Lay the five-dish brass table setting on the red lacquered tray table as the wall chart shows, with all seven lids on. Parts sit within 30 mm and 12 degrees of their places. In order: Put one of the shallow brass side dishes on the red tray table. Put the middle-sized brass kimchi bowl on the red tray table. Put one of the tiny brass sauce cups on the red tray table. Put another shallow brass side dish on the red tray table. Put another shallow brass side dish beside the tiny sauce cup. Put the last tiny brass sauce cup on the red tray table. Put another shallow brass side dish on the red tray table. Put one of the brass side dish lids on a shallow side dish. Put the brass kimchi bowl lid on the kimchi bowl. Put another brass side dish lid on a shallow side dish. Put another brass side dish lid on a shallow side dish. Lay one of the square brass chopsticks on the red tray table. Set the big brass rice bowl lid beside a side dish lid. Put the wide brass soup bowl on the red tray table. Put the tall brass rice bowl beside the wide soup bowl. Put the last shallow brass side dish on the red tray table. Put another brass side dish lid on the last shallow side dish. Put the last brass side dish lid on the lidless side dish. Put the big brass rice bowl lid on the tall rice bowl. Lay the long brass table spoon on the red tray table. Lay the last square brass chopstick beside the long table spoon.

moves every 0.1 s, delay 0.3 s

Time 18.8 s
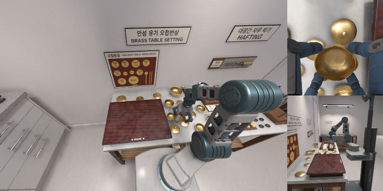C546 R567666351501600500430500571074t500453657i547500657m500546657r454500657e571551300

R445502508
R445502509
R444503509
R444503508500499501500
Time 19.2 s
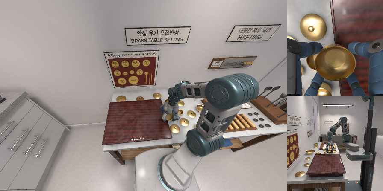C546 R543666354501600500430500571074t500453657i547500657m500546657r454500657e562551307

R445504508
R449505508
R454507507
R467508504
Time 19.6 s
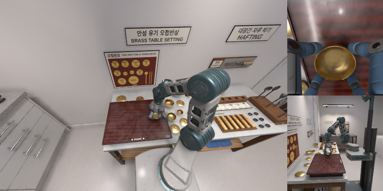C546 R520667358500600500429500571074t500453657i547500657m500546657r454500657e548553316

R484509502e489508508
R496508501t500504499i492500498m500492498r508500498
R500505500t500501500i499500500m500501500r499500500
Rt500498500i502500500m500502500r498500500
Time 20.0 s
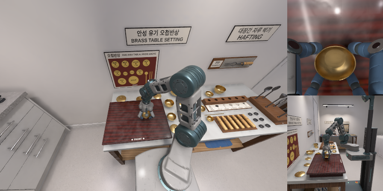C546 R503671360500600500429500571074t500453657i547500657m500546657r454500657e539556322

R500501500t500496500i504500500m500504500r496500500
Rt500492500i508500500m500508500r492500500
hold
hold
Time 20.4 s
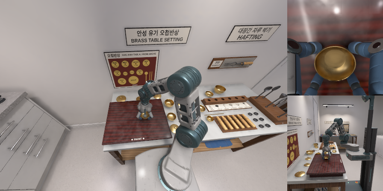C546 R503672360500600500429500571078t500452657i548500657m500548657r452500657e538557323

R501489501i502500500
R503478503
R514470510500499500500
R526469518500498499500t500494500i506500500m500506500r494500500
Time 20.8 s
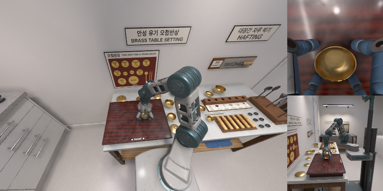C546 R503672360500600500429500571092t500445657i555500657m500555657r445500657e539556322

R537474525500497499500t500492500i508500500m500508500r492500500
R542482529500497500500
R544490530499497500500
R545495531499497500500
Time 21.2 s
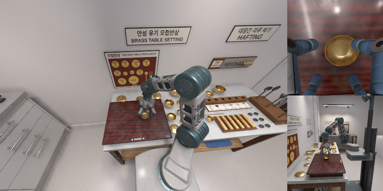C546 R510660366500600500428500569097t500441657i558500657m500558657r442500657e547554318

R545499531500497500500
R545502531501497500500
R545506531501497499500
R544509531500497499500
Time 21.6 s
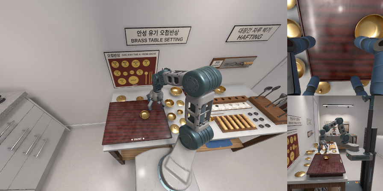C546 R529656378500600499425500566107t500437657i563500657m500563657r437500657e554555322

R543514530500497500500
R542519529501497500500
R539526527501497499500
R533532523501497499500
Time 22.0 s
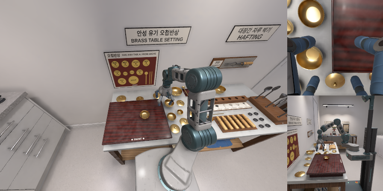C546 R547659391500600499422500562107t500437657i563500657m500563657r437500657e560560331

R521533516
R511529508
R503517503
hold
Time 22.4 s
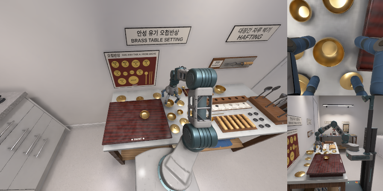C546 R563670402500600499419501558108t500437657i563500657m500563657r437500657e565568342

hold
hold
R499500500
hold
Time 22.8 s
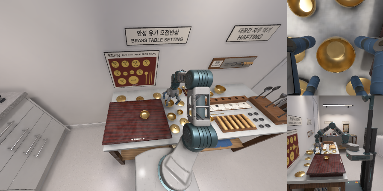C546 R565676403500600500419500558108t500437657i563500657m500563657r437500657e565570344

R499500500
hold
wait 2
R500508501
R500516501e502510505
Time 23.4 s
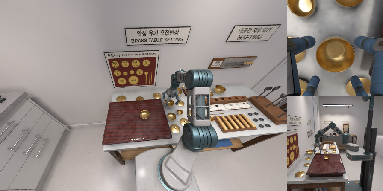C546 R564676403500600500419500559108t500437657i563500657m500563657r437500657e565570344

R500520501
R500518500t500507500i494500500m500493500r507500500
R500514500t500504500i496500500m500496500r505500500
R499511500t500512500i482500499m500482499r518500499
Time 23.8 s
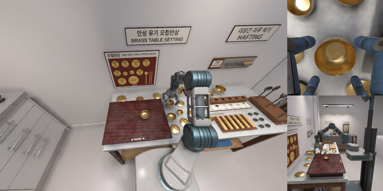C546 R564682404500600500419500558108t500437657i563500657m500563657r437500657e565573346

R500506500t500505500i495500500m500495500r505500500
Rt500505500i495500500m500495500r505500500
Rt500505500i492500499m500493499r507500499
Rt500514498i477500496m500479496r522500496
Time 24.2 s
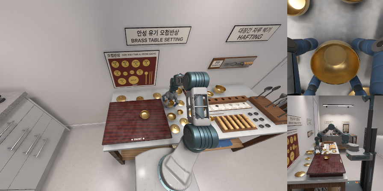C546 R564686404500600500419500559087t500446657i553500657m500552657r448500657e565576348

Rt500522495i465500490m500467490r534500490
Rt500519496i469500492m500471492r530500492
Rt500514497i476500494m500478494r523500494
Rt500510499i483500497m500484497r517500497
Rt500507499i487500498m500489498r512500498
Rt500505500i490500499m500491499r509500499
Rt500504500i492500499m500493499r508500499
R501499500t500504500m500493499r508500499
hold
Ri490500499m500492499r509500499
Rt500505499i490500498
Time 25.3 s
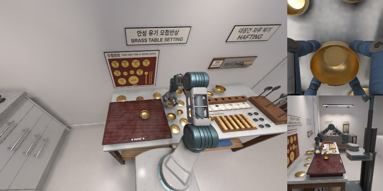C546 R564686404500600500419500559084t500448657i552500657m500550657r449500657e565576348

hold
hold
R500488500
R499476499
R495463498
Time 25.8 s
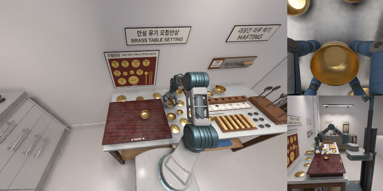C546 R564686404500600500419500559084t500448657i551500657m500550657r449500657e565576348

R488455497
R476456495
R464463492500499500500
R454474490
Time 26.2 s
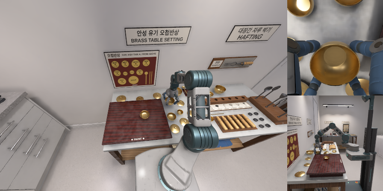C546 R562673403500600500419500559084t500448657i551500657m500550657r449500657e564569342

R450483489
R447491489499499500500
R447495488
R446499488
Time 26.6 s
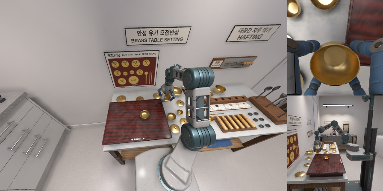C546 R545661399500600501419500558084t500448657i551500657m500550657r449500657e556562336

R447502488
R447504489500499501500e477503501
R447506489e476505502
R448508488500499500500e473506503
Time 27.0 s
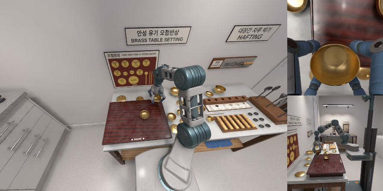C546 R522660394501600500418501557084t500448657i551500657m500550657r449500657e545561335

R449511488
R455512490500499500500
R464512492
R479512495
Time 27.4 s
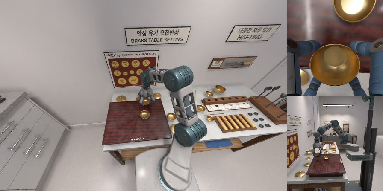C546 R500664389501600500417501556084t500448657i551500657m500550657r449500657e534564337

R492511498t500504500i492500499m500493499r508500499
R500507500t500501500i497500500m500498500r503500500
R501503500t500499500i501500500m500501500r499500500
Rt500497500i503500500m500503500r497500500
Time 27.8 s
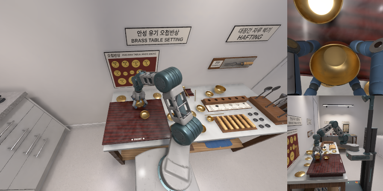C546 R490669387501600500417501556084t500448657i551500657m500550657r449500657e527566338

Rt500495500i505500500m500505500r495500500
R500500500t500491500i510500500m500511500r489500500
Rt500494500i508500500m500509500r491500500
Ri505500500r494500500
Rm500502500
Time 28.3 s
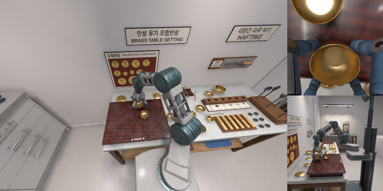C546 R490670387500600500417500556091t500444657i555500657m500554657r446500658e527567339

hold
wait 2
R500488500
R502476500
R513469499
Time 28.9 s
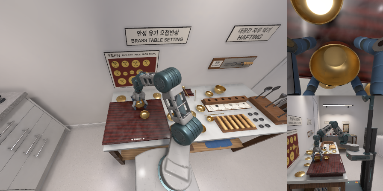C546 R490670387500600500417500556104t500439657i561500657m500561657r439500658e527567339

R527470498500499500500t500506500i494500500m500494500r506500500
R542479496500498500500t500512500i488500500m500488500r512500500
R553491495t500512500i488500500m500488500r512500500
R557501494499498500500t500511500i488500500m500488500r512500500
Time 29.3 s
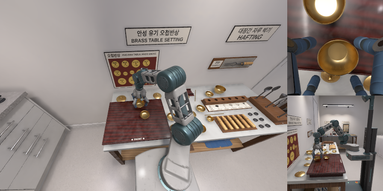C546 R496659387500600500417500555102t500440657i561500657m500561657r439500658e533562334

R558506494t500504499i494500499m500494499r506500499
R557509494500498500500t500512498i481500496m500481496r519500496
R557510494t500504500i494500499m500494499r506500499
R557512494500498500500t500512497i481500495m500482495r519500495
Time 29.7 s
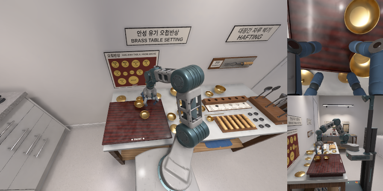C546 R518658385500600500415500553075t500453657i547500657m500547657r453500658e546558328

R557513495t500496501i506500502m500506502r494500502
R556514495500499499500
R556515494500498499500
R556517495e527507498
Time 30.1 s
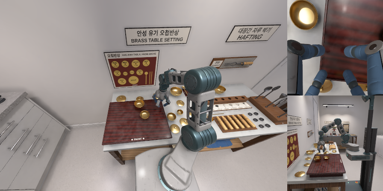C546 R542663382499600500414499551052t500462655i533500655m500534654r466500655e558557325

R556518494500498500500
R555518494
R552518495500499500500m500501500
R543518496500499499500
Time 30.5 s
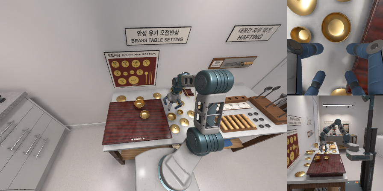C546 R566670380500600500412500548069t500456657i544500657m500544657r456500658e569559324

R532516497
R517509498
R506503500
R500500500500500500500
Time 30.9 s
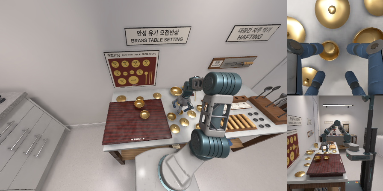C546 R584677378500600500412500547070t500455657i544500657m500544657r456500658e578563326

hold
hold
R499508501
R499515502
R499519502
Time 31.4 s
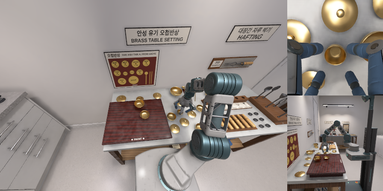C546 R586678378500600500412500547070t500455657i544500657m500544657r456500658e579563326

R499518500t500505500i494500500m500494500r506500500
R500515500t500511500i489500500m500488500r512500500
R500510500t500511500r511500500
R500505500t500502500i495500499m500495499r505500499
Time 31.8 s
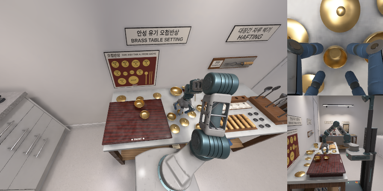C546 R585684378500600500412500547070t500456657i544500657m500544657r456500658e579566331

Rt500506498i489500496m500490496r511500496
Rt500510497i483500494m500484494r517500494
Rt500511497i483500494r517500494
R500500500t500509497m500485495
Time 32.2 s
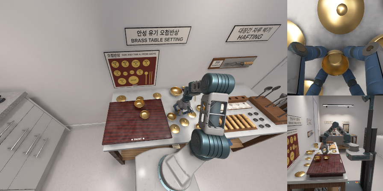C546 R585688378500600500412500547052t500464657i535500657m500535657r465500658e579568332

hold
hold
R498490500
R494478499
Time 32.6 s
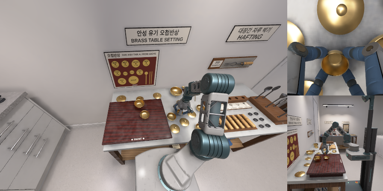C546 R585688378500600500412500547047t500467656i533500657m500533656r467500657e579568332

R482467497500499500500
R470463494
R460465493
R454470491
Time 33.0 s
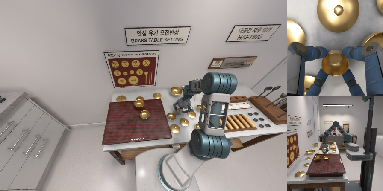C546 R582680378500600500412500547047t500467656i533500657m500533656r467500657e577563328

R451475491
R449479491500499500500
R448482490
R447485490
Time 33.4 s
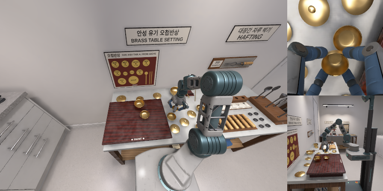C546 R564667374500600500411500546047t500467656i533500657m500533656r467500657e568556319

R446487490499499501500e484497495
R446489490e484499498
R447490490499499500500e482499500
R446492490500499500500
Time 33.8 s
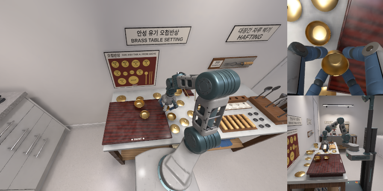C546 R542660370500600501411500545047t500467656i533500657m500533656r467500657e561553314

R445493490
R445495490500499501500
R445496490
R445498490
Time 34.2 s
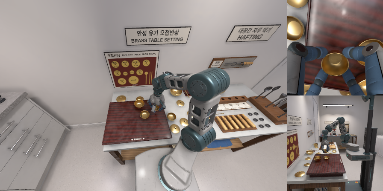C546 R519657366501600500410500544047t500467656i533500657m500533656r467500657e552553315

R446500490500499500500
R446502490
R446505490500499500500
R446508490500499501500
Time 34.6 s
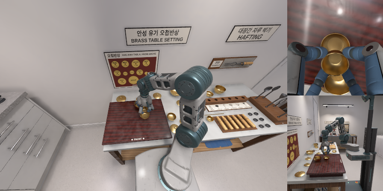C546 R496656362500600500410500544047t500467656i533500657m500533656r467500657e540554318

R447513490500499501500
R450518490
R461524492
R474527495
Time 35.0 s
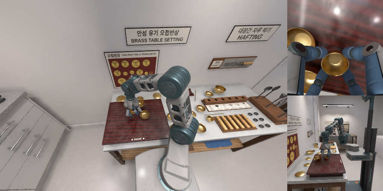C546 R473659357500600500409500542047t500467656i533500657m500533656r467500657e524557322

R488523498500499501500
R496516500t500506498i488501496m500489496r512501496
R500508500t500502499i496500499m500496499r504500499
R501503500t500499500i501500500m500501500r499500500
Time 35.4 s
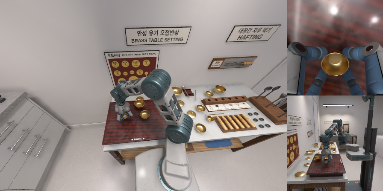C546 R461670355501600500409501542047t500467656i533500657m500533656r467500657e511562325

Rt500497500i503500500m500503500r497500500
Rt500495500i505500500m500505500r495500500
Rt500494500i506500500m500506500r493500500
hold
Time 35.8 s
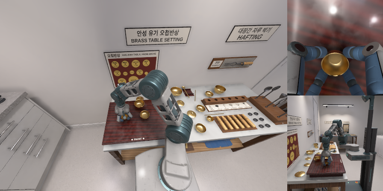C546 R461672355500600500409500541051t500465657i535500657m500535657r465500657e511563326

Rt500498501m500503501
R501494500t500499501m500502501
R502483500e510497496
R511474502500501500500
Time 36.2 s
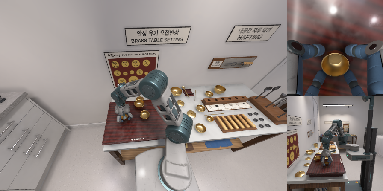C546 R461672355500600500409500541062t500459657i541500657m500540657r459500657e511563326

R526469505
R541472508500502500500t500488500i513500500m500512500r488500500
R550479510t500484500i516500500m500516500r484500500
R554488510500502499500r486500500
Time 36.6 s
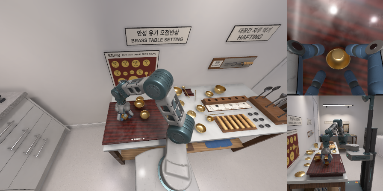C546 R466662356500600500409500542064t500458658i541500657m500541658r458500657e519559323

R555493510500502499500i508500500
R556497511500503499500
R557499511499503500500
R556501511499502500500
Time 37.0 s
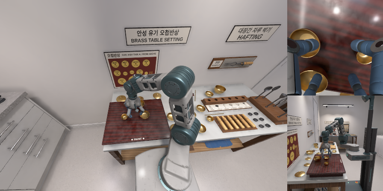C546 R488656360500600501411500545094t500443658i556500657m500556658r444500657e535554319

R555501510500502499500
R556503510500502499500
R556504511500503500500
R556505511500503500500
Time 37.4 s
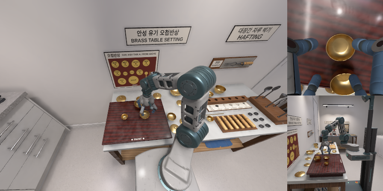C546 R511656365500600500412500548095t500443658i557500657m500557658r443500657e548553316

R555505510
R555506510500502499500
R556507511500503499500
R556507511
